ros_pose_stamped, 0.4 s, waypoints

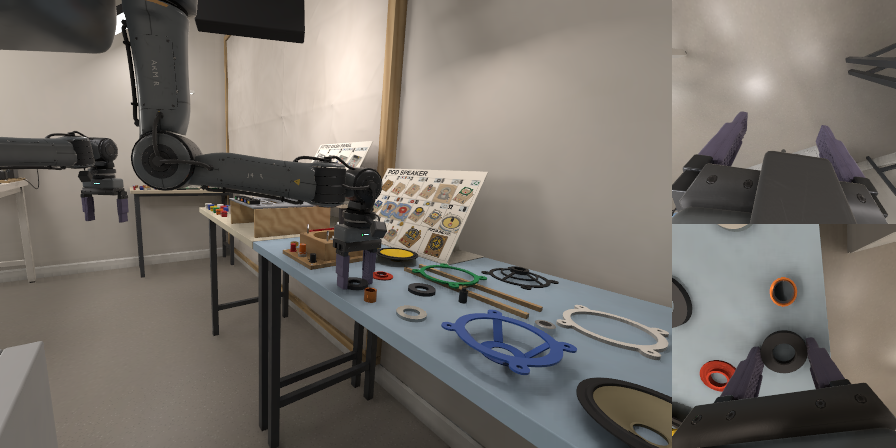R 130 -589 816, 0 1 -100, -54 84 0, 57. L 428 180 874, 0 0 -100, 0 -100 0, 94. Camera -510 -545 1055, 98 0 -18, 1 -100 4
right_pose: {position: {x: 0.1298, y: -0.5895, z: 0.8165}, orientation: {x: -0.279, y: 0.960, z: 0.002, w: 0.003}}
right_gripper: {position: 0.0571}
left_pose: {position: {x: 0.4279, y: 0.1797, z: 0.8739}, orientation: {x: -1.000, y: 0.000, z: 0.000, w: 0.000}}
left_gripper: {position: 0.0940}

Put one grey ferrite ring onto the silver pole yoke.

right_pose: {position: {x: 0.1597, y: -0.5791, z: 0.8665}, orientation: {x: -0.284, y: 0.959, z: 0.002, w: 0.003}}
right_gripper: {position: 0.0471}
left_pose: {position: {x: 0.4277, y: 0.1796, z: 0.8744}, orientation: {x: -1.000, y: 0.000, z: 0.000, w: 0.000}}
